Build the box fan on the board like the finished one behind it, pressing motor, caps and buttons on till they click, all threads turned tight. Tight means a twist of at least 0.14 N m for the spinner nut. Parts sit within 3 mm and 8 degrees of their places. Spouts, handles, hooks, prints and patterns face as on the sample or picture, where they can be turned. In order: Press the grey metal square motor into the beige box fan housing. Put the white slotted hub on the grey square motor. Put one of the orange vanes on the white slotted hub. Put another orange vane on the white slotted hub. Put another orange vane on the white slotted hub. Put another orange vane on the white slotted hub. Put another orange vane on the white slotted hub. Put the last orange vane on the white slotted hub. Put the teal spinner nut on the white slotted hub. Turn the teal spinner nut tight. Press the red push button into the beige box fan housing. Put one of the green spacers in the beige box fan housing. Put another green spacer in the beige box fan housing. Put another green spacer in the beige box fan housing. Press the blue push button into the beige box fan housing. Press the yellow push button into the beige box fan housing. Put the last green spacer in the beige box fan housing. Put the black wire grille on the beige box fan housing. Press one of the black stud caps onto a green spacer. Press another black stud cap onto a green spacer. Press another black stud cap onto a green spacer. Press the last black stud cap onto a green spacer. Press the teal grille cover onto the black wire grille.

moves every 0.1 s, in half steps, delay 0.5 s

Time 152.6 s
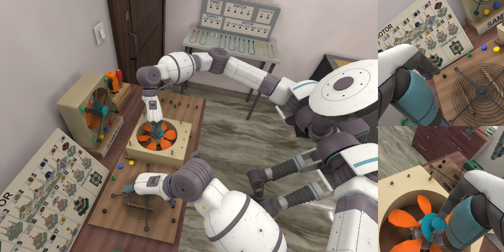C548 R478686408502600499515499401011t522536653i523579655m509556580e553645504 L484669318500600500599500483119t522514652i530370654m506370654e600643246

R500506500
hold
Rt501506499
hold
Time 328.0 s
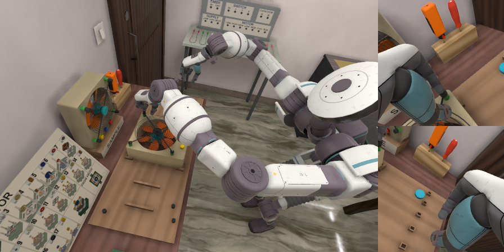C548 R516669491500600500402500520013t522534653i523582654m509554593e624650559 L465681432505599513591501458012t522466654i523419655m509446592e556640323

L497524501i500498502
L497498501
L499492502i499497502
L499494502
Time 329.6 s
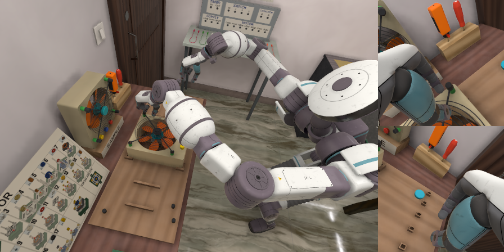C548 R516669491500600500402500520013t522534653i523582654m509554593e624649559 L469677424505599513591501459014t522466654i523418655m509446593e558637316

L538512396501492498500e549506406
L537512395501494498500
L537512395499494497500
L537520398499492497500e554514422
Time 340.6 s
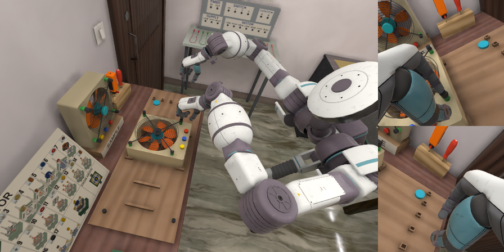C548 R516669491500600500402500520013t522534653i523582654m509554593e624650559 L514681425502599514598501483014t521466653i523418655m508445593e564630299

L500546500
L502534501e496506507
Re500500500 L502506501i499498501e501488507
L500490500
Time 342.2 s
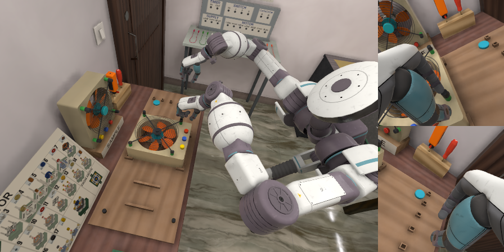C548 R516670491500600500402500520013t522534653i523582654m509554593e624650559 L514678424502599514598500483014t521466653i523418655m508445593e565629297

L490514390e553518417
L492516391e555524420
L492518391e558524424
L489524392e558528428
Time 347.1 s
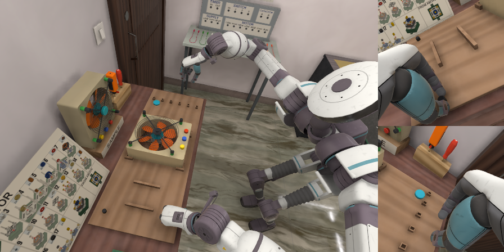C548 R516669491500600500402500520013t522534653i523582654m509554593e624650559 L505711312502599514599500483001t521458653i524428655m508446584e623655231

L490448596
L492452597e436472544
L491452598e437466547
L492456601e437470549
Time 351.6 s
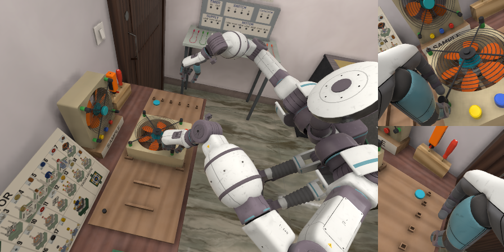C548 R516669491500600500402500520013t522534653i523582654m509554593e624650559 L499684378500599513598502483010t522464653i524421654m508445580e582639265

L519480494m500500503
L523488494m500500502e513486487
L525496495501500498500
L518504496m500500501
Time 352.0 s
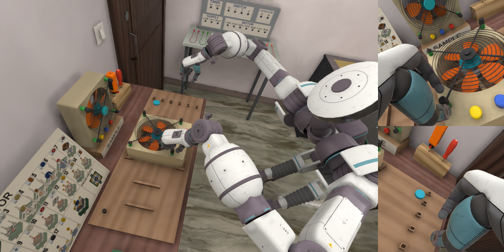C548 R516669491500600500402500520013t522534653i523582654m509554593e624650559 L499683378500599513598502483013t521465653i523418655m509446588e582639265

L508510497499500497500
L503516499
L500520500
L500522500
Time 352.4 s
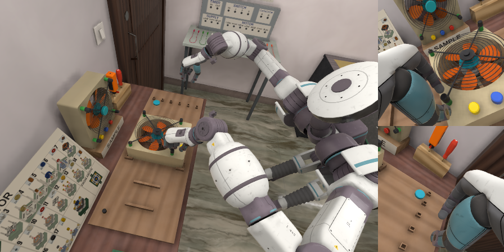C548 R516669491500600500402500520013t522534653i523582654m509554593e624650559 L503679377501599514598502483013t521466653i523418655m509446592e583636263

L500530500
L500536500
L500542500i499499500
L500544500
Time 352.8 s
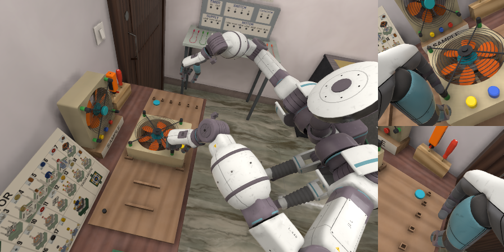C548 R516669491500600500402500520013t522534653i523582654m509554593e624650559 L505681377502599514599501483013t521466653i523419655m509446592e584637262

L500542500
L501518498i499498501
L503494499i499498502e496486507
L500490500e500480504
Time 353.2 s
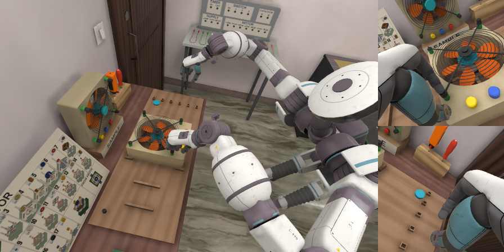C548 R517669491500600500402500520013t522534653i523582654m509554593e624650559 L505682377499599514598503483012t521466653i523419654m509446593e585638261

Re502496501 Le498488504
L500494500i500501500
Li500501499
hold
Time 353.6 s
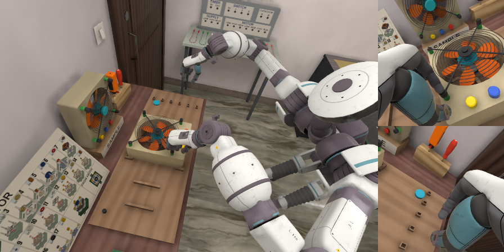C548 R516669491500600500402500520013t522534653i523582654m509554593e624650559 L505682377500599514598503483013t521466653i523418654m509446593e585638261

hold
L489492490
L473484478t500501500i500499500
L452492458
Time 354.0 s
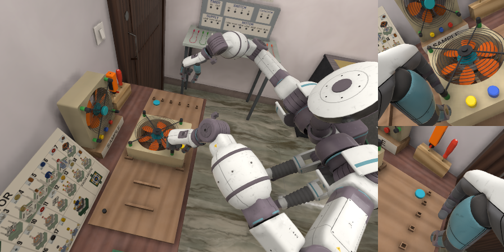C548 R516669491500600500402500520013t522534653i523582654m509554593e624650559 L505680377502599514599500483013t521466653i523418656m509446593e584636262

L430508443e504516491
L419520433e504518491
L418522432e500522496
L419522433e500524496
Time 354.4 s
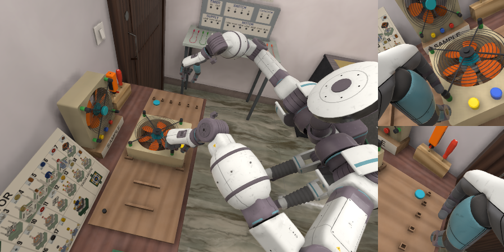C548 R516669491500600500402500520013t522534653i523582654m509554593e624650559 L504679375502599513599500483013t521466653i523419655m509446593e584636262

L421526434e495522502
L419528433e493520505
L419528433e488522510
L419530433500500500500e487524513
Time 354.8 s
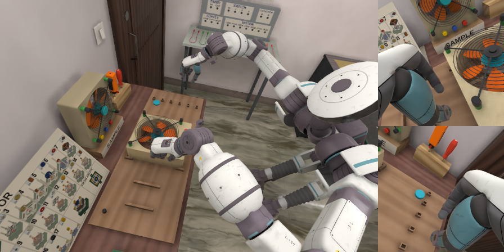C548 R516669491500600500402500520013t522534653i523582654m509554593e624650559 L489681363503599514598500483014t521466653i523418655m509446593e585639260

L420532436e481526520
L420532436e482522522
L420534436e479522528
L422534437e474524534
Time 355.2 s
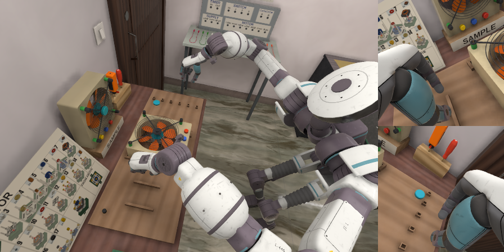C548 R516669491500600500402500520013t522534653i523582654m509554593e624650559 L472686348503599514598500483014t521466653i523418655m509446593e584643261

L424540437e468526542
L429540445
L442538455
L465536471
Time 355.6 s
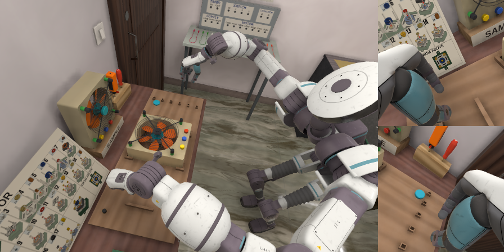C548 R516669491500600500402500520013t522534653i523582654m509554593e624650559 L455693334503599514598499482014t521466653i523418655m509446593e580648265

L486532488
L498518499
L499504502
hold
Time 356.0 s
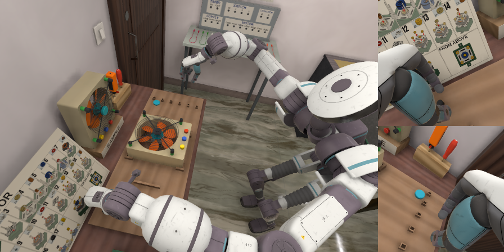C548 R516669491500600500402500520013t522534653i523582654m509554593e624650559 L440701321503599514598499482014t521466653i523418655m509446593e573654274

hold
L501508503
L501516503
L501520503
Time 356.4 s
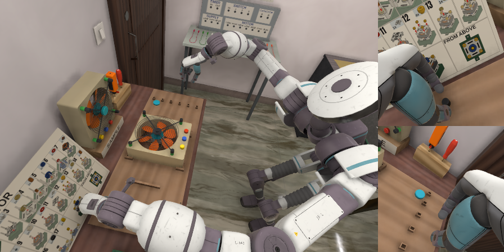C548 R516669490500600500402500520013t522534653i523582654m509554593e624650559 L436707318503599514598500483014t521466653i523418655m509446593e571658278

L499518502
L500512500
hold
hold
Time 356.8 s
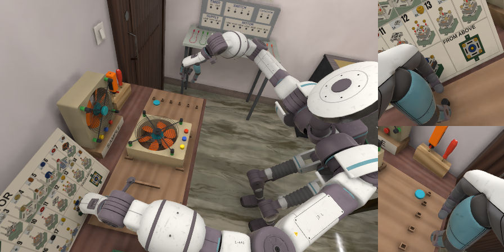C548 R516669491500600500402500520013t522534653i523582654m509554593e624650559 L436707319502599514598500483014t521466653i523418655m509446593e571658278

Lt500499500i500501500
Lt500496500i500504500
hold
Lt500496500i501505500
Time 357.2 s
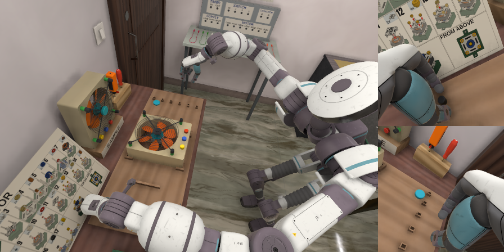C548 R516669491500600500402500520013t522534653i523582654m509554593e624650559 L436711319503599514598500483014t521466653i523418655m509446593e571660278

Lt500497500i501505500
Lt500497500i501505500
Lt500497500i500505500
Lt500497500i500505500
Lt500499500i500501500
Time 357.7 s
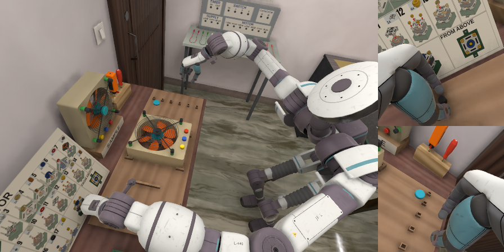C548 R516669491500600500402500520013t522534653i523582654m509554593e624650559 L436711319503599514598500483009t521463653i523421655m509446593e571660278

Lt500495499i501505498m500500498
Lt501491497i502509496m500501496
Lt501489497i502510496
Lt501489497i501510497m500500496
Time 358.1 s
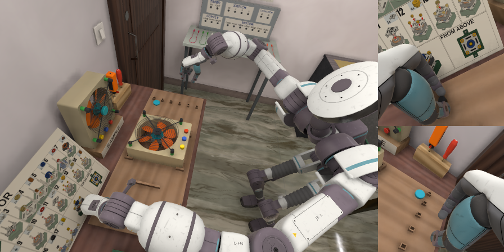C548 R516669491500600500402500520013t522534653i523582654m509554593e624650559 L436711319502599514598500483004t522460653i524427655m509446593e571660278

Lm500500496
Lm500500496
Lt502490497m500500496
hold
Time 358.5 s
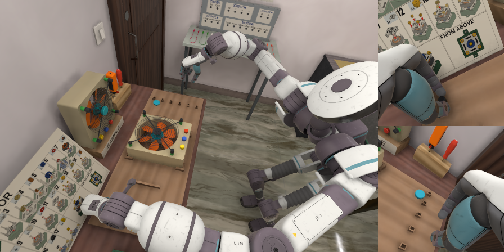C548 R516669491500600500402500520013t522534653i523582654m509554593e624650559 L436711319503599514598500483001t521459653i525428654m509446590e571660278

L499496502m500500496
L502478505500502500500
L504458515500504500500m500499497e499474502
L509446545500508500500e496468507
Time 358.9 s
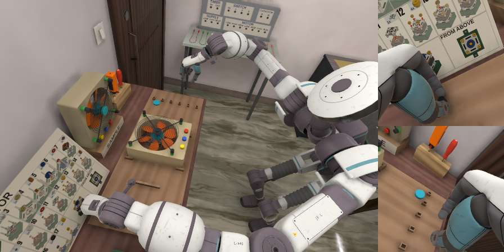C548 R516669491500600500402500520013t522534653i523582654m509554593e624650559 L436711319503599514598500483001t521459653i524428655m509446585e571660278

L515442577500514500500e489470517
L520446595500518500500m500499498e488474521
L521448597500518500500
L520452599500520500500
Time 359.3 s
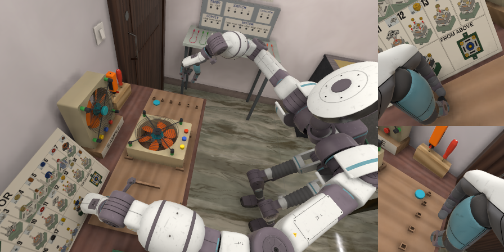C548 R516669490500600500402500520013t522534653i523582654m509554593e624650559 L437708320503599514598500482001t521459653i524428655m509446581e571659278

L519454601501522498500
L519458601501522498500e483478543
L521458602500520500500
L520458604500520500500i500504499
